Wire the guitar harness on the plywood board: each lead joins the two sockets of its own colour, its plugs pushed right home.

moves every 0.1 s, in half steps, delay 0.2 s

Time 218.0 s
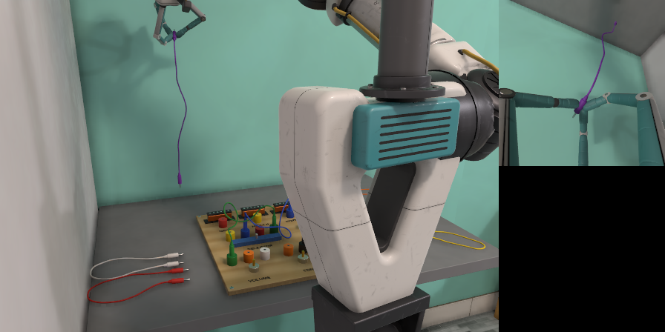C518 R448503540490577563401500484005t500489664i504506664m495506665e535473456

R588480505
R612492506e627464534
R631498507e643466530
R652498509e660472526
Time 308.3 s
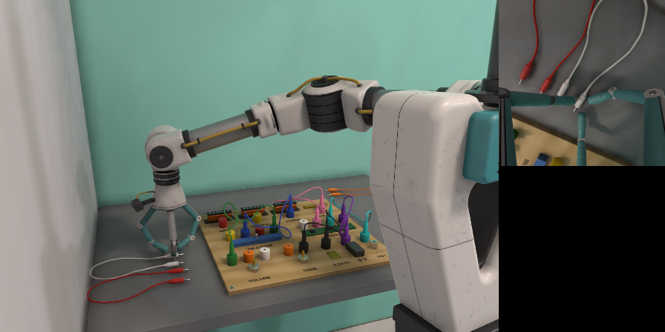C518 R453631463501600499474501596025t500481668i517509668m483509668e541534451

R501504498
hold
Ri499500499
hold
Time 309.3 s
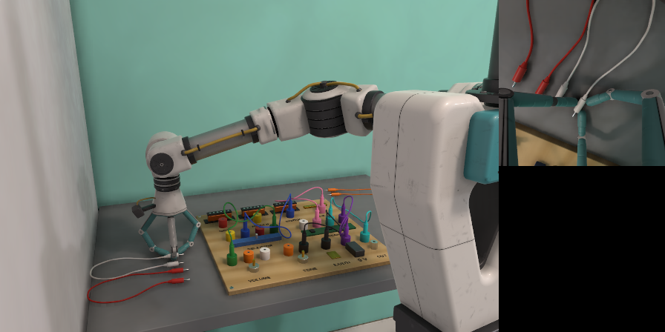C518 R453634463500600499474501596017t500485667i513507667m487508668e541536451

Ri496497500m504497500
R501500498i496497500m504497500
Ri495497500m505497500
Rm505497499
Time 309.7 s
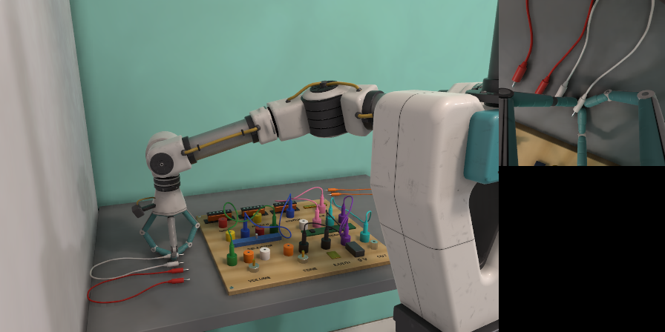C518 R453634463500600500474501596011t500485667i509506668m491506668e541536451

Ri495497499m505497499
Rt500503498i497497497m503497497
Rt500510495i490493493m509493493
Rt500515491i484490488m515490488
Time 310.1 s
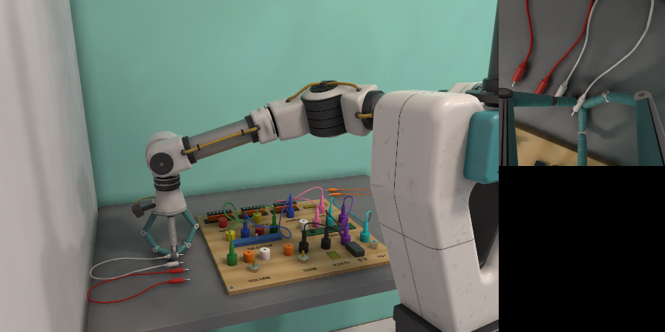C518 R453633463500600500474501596007t500484667i506504668m495504668e541536451

Rt500516490i483490487m517489487
Ri483489487
Rt500515492i484489488
Rm515488489
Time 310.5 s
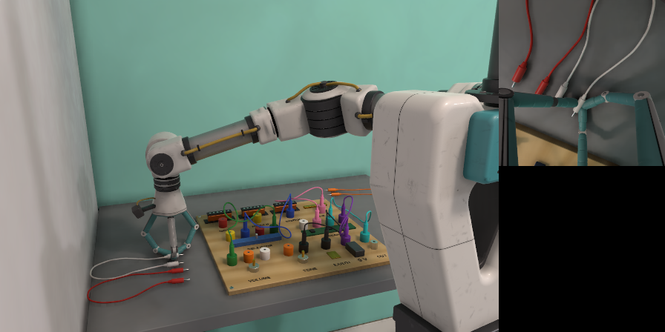C518 R453634463501600499474501596004t500487665i505504666m496504666e541536451

hold
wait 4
R501486498
R501472498
R501444498e502466505
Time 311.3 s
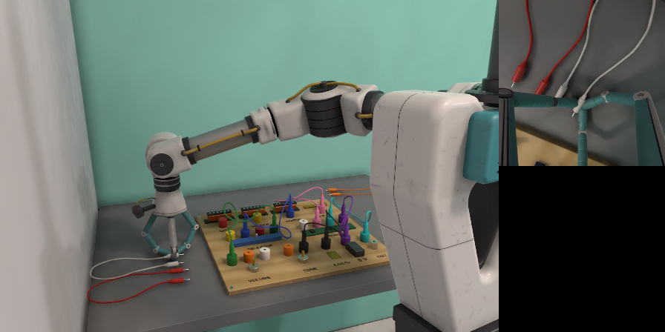C518 R453634463501600500474501596004t500487665i505504666m496504666e541536451

R501420498e506448507
R501390498
R505370498499500502500
R526372493497500514500
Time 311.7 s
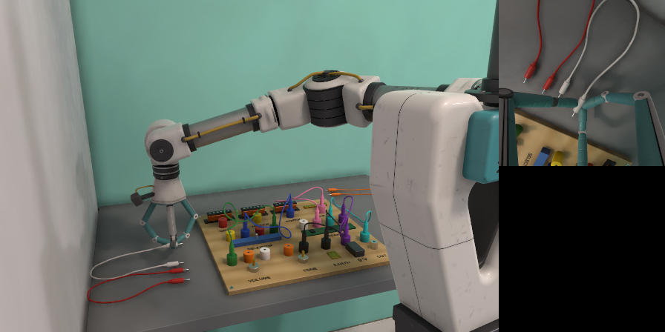C518 R453627463500600500474500596004t500487665i505504666m496504666e542531452

R554388489492498525500e618424582
R582416488490498537500
R599440484487498544500
R609462481483498547500
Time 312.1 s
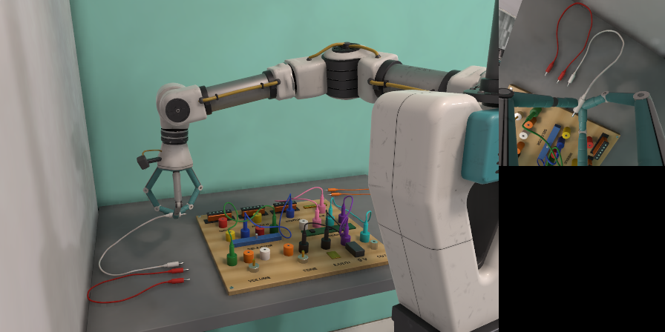C518 R457604462491600498473500596004t500487665i505504666m496504666e552518459

R610476478482496551500
R611486476482496551500
R611494476482496551500t500514493i484488488m514487489e710560531
R609502477482496549500e705566509
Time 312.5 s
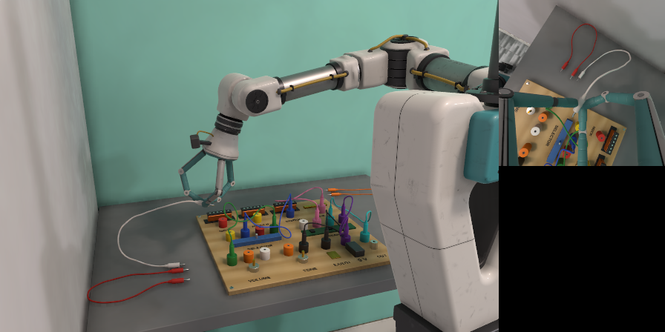C518 R474597459464593490472500596004t500487665i505504666m496504666e585514475

R606514478482496549500
R593540479485498543500
R577568481488498536500
R546592486493498523500
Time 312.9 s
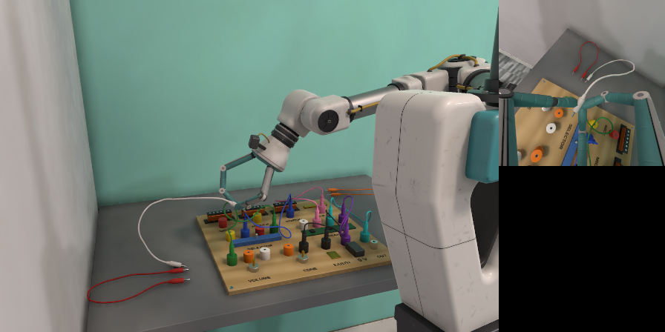C518 R490597455439577481470500595004t500486666i505503666m496503666e621525478

R523600492
R507586494e507548492
R500560496
R499532497500500500500
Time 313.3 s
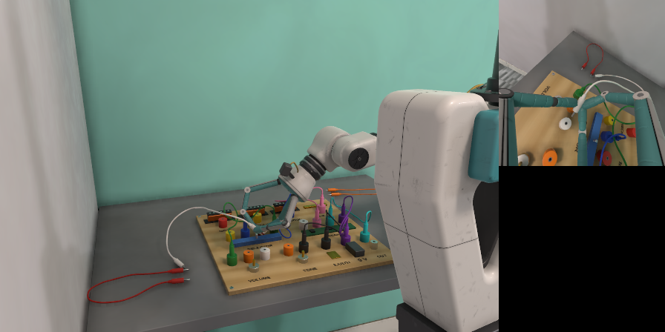C518 R498611453430567477469500595004t500486666i505503666m496503666e637540473

hold
hold
hold
hold
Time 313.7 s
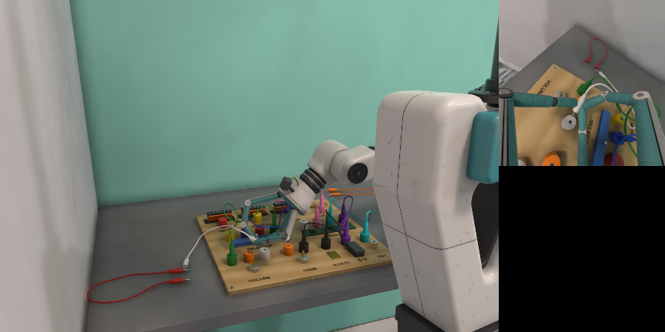C518 R498617453430567477469500595004t500486666i505503666m496503666e637544473

R498502499
R499508502499500502500
R503510503
R506510502
R506508500t500515492i485488488m513487490
R507508499
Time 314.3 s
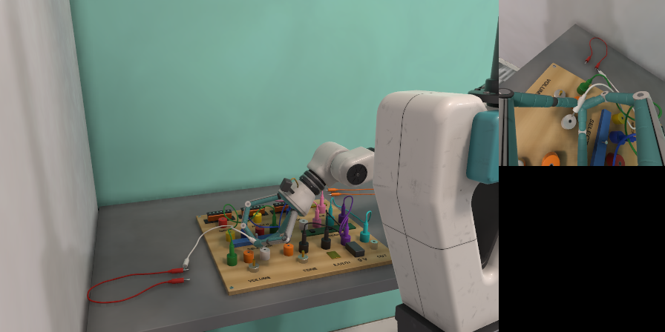C518 R498618454429567477469500595004t500486666i505503666m496503666e637544473

R507508499
R507508499
R506504500
R506500500501500498500
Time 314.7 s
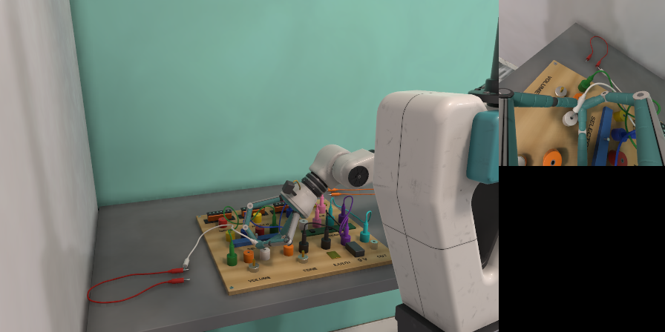C518 R499620454429567477469500595004t500486666i505503667m496503666e638545473

R508498501502500494500
R511498500503500493500
R511498500503500493500
R513498501504500491500
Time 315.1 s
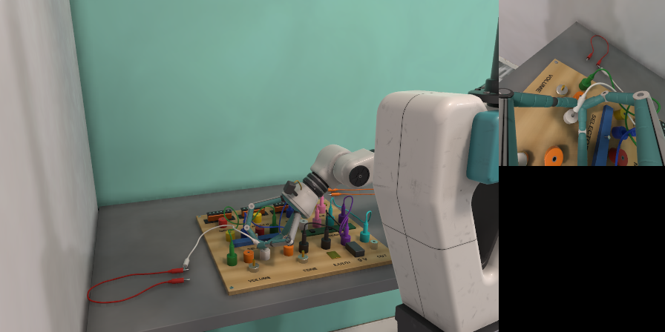C518 R500620455430567477469500595004t500486666i505503667m497503666e639544472

R514498503504500491500
R514498503503500488500
R514498502503502488500
R514500502502502490500m511486489
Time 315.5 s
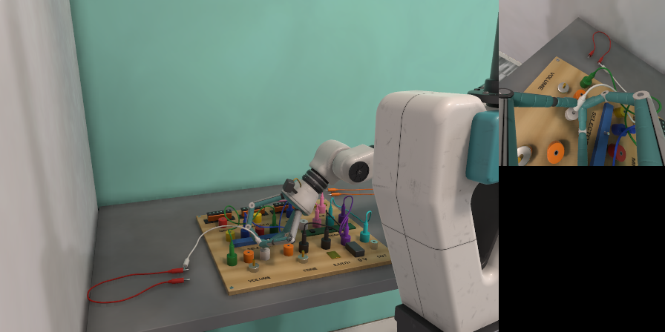C518 R501620455433571478469500595004t500486666i505503667m497503667e638542473

R514502502504500491500
R513504501503500493500i483488486
hold
R505504498501500496500t500515492i481489486m515488486
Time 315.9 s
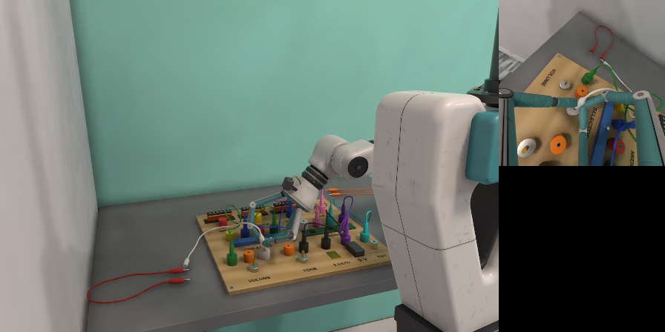C518 R504620456437575480470500595004t500486665i506503668m498504668e638540473

R505506498
R503508497
R501510496
R500510496
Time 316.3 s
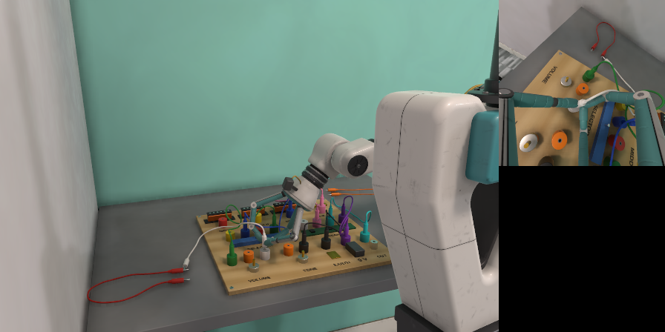C518 R505620457439576480470500595004t500487665i506504668m498505667e637540474

hold
R498506495
hold
hold
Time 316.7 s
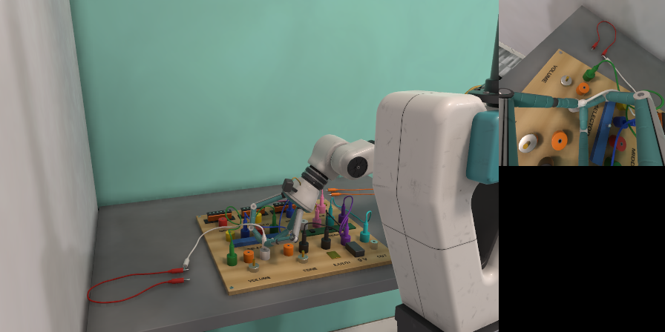C518 R504621457439577481469500595004t500487664i506504668m499505667e637540474

hold
hold
hold
hold
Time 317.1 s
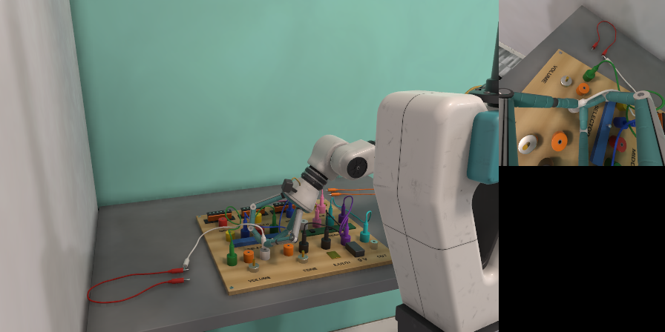C518 R504621457439577481470500595003t500488664i506504668m499505667e637541474

hold
R500504494500500496500
R500504494501500492500t500512495i484491489m511490489
R500504494503500488500t500505499i494497495m501496495e484484507
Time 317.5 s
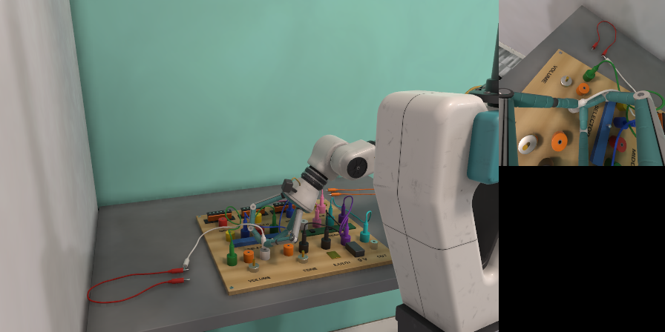C518 R504621456439577481470500595003t500488664i506504668m499505667e637541474

R502502494504500484500t500499503i504502499m491501499
R501498492508500475500t500498503i506503500m489502500
R501494492512500464500t500498503i507502500m489501501
R499486491515500457500m495502501
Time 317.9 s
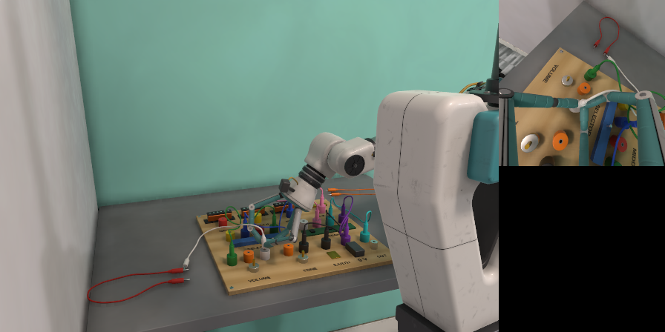C518 R505621456442579481470500595005t500487664i507505667m498506667e634538475

R499484493514500454500e401436516
R499482493514500454500i500500501m501500501
R500484496514500454500i499500501
R500482496516498455500m501500500
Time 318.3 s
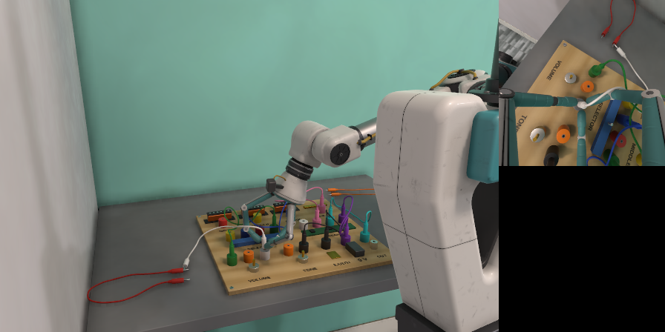C518 R506622456459590487470500595018t500485668i514507667m487507667e621531478

R500482496515498457500i499500500
R500482496513500462500
R500486496509500471500
R501490496507500483500
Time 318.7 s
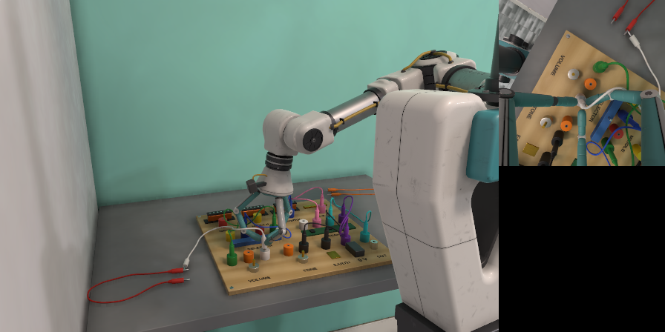C518 R508620456484599494469501595016t500485668i513507668m488507668e603521478

R501494498
R501496498501500496500
hold
hold
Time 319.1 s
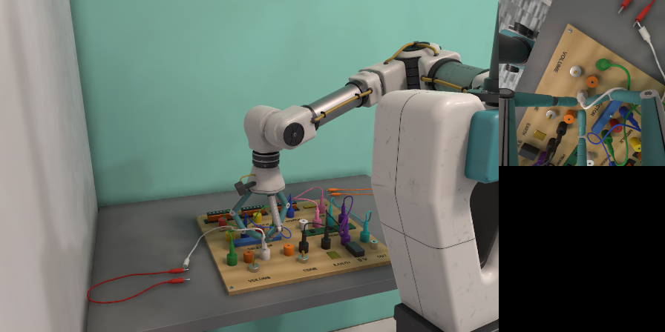C518 R509618456500600499469501595016t500485668i512507668m488507667e594517477

hold
R498496499t500506500i496497500m504497500
R498494499
Rt500506500i496497500m504497500
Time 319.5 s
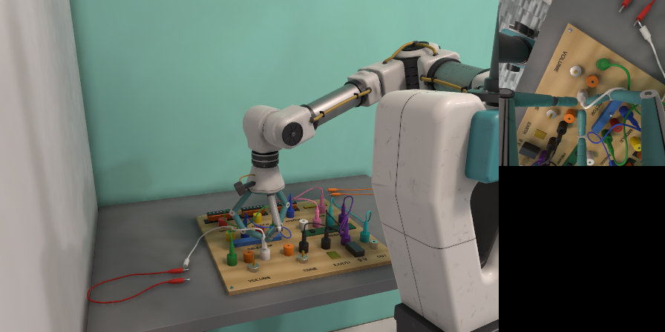C518 R509618456501600499470501595016t500485668i512507668m488507667e594517477

R499498497t500506500i501501500m504498500
R499502497t500506499m504498500
Rt500500499m504498500
Rt500505497i494496497m505497497
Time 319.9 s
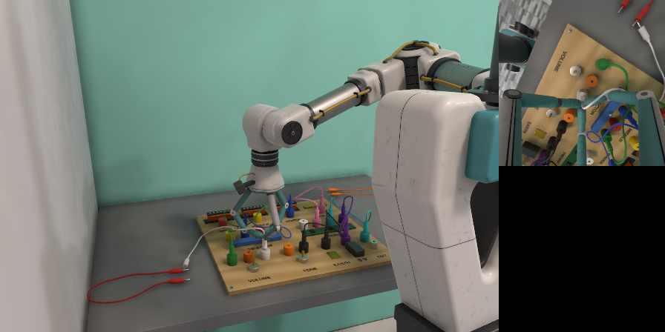C518 R509617456501600499469501595004t500494668i510506668m493504668e594517477

R499502497t500514490i482489488m515491489
Rt500523483i472484479m524486480
Rt500525480i470483476m527484476
hold
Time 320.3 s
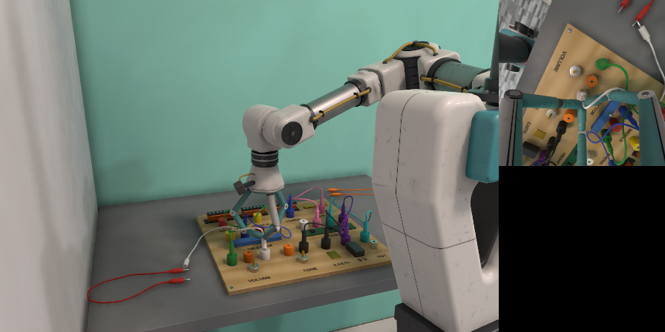C518 R509617456501600499469501595002t500495667i510506667m495503667e594517477

hold
R501504496
R504508495
R507512494
R507518494
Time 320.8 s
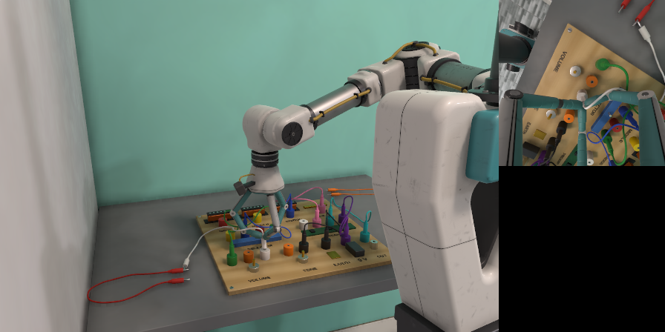C518 R509618456500600499469501595003t500495666i510506667m495504666e594517477

R504520495
R504524495
R501524496e496510500
R501522496
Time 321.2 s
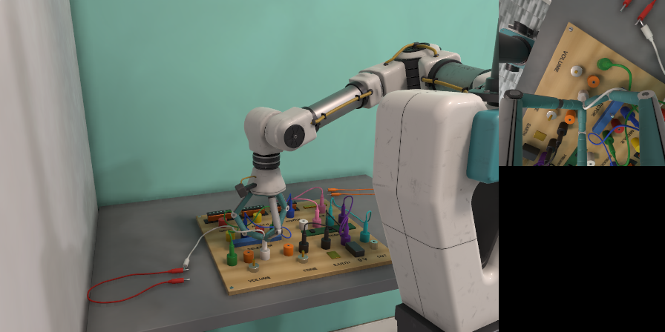C518 R510619456500600500470500595003t500495666i510507666m495504666e594518477

hold
hold
R501512496i471482479m527483479
R501504496t500516488i478486486m519488486
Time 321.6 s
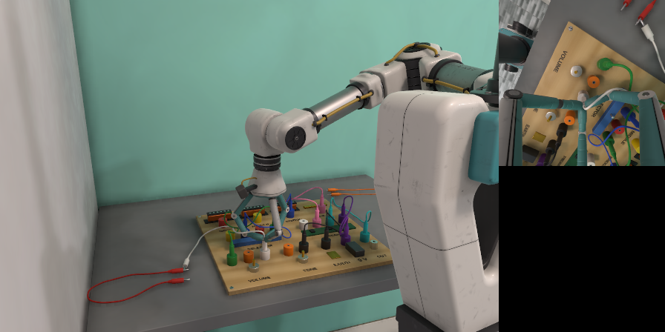C518 R510619456499600500470500595003t500495665i510507665m495504665e594518477

R501500496t500499497i493495496m503497497
R501492496t500488502i505502502m491505502
R502478494t500486502i507504502m488507502
R500456494500498500500t500487503i509505503m488508503
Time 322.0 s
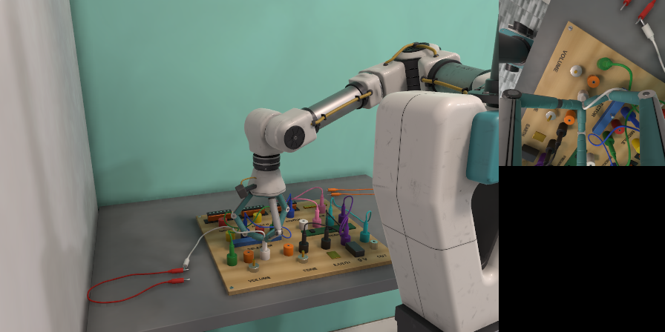C518 R510619456500600499470501595003t500494664i510505665m494503665e594518477

R495426496500490500500t500496501i507504502m495503502
R491408496500476500500e505448493
R482420497500454500500i501500500m501499500
R474446494500436500500t500501500i498499500
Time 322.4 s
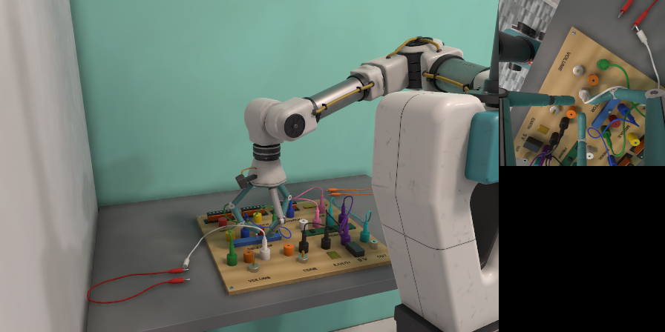C518 R510612456500600499467501594028t500480667i518511668m483510668e595515477

R470472494500422500500i497498499
R468484494500418500500
R468490494500416500500e472506495
R468492494500416500500e470506494
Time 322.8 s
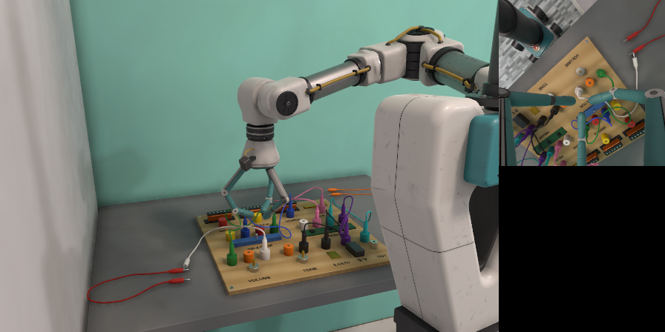C518 R506603455500600499435501576026t500481667i517510668m483510668e593510476

R468494494500416500500e472506495
R468496494500416500500e474512496
R470496494500416500500e474514496
R467494495500416500500e478508495
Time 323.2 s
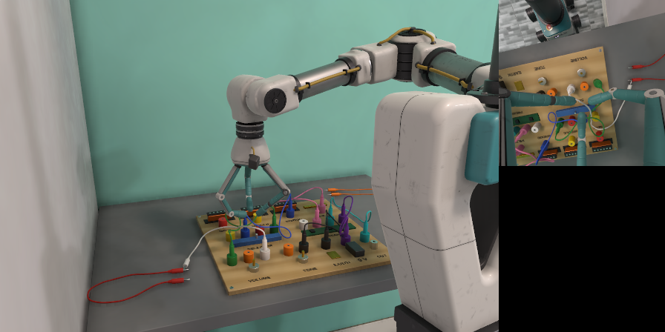C518 R500602455501600499407501536025t500481667i516509667m483510668e588510475

R469498492500414500500
R468500494500416500500
R468500494500416500500
R470498494499416502500
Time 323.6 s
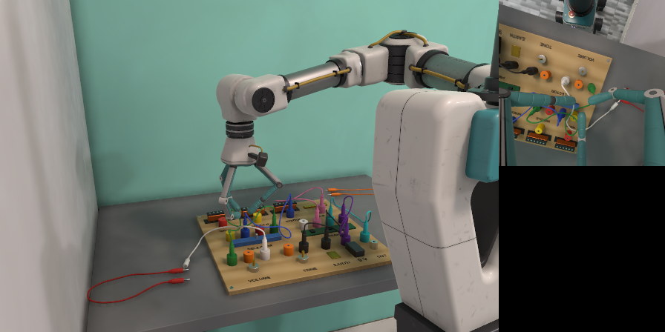C518 R495601454501600500401501487025t500481667i516509667m483510668e583512474

R470498494499416502500e474512494
R470500494500414500500e477506493
R468500494500414500500
R468498494500416500500
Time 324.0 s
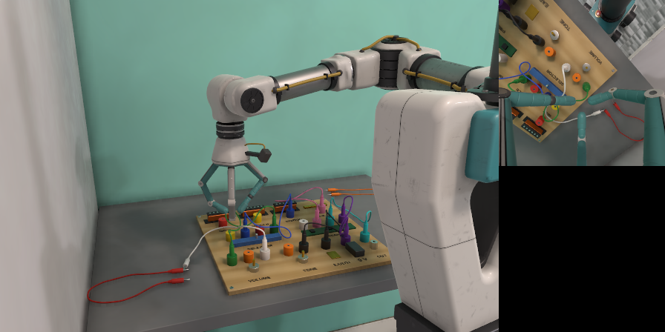C518 R490601454501600499419500442025t500481667i516509667m483510668e579515473

R469500492500416500500
R468502494499416502500
R468502494499416502500
R468502494499416502500e476508490
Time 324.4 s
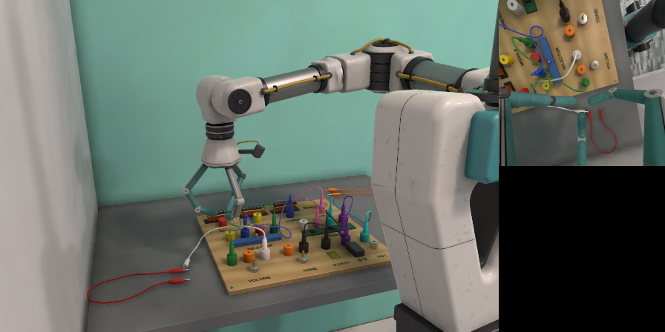C518 R485602453501600499456500410025t500481667i516509667m483510668e574516471

R468502494500416500500
R468502494500414500500
R468502494500416500500
R468504494499416502500
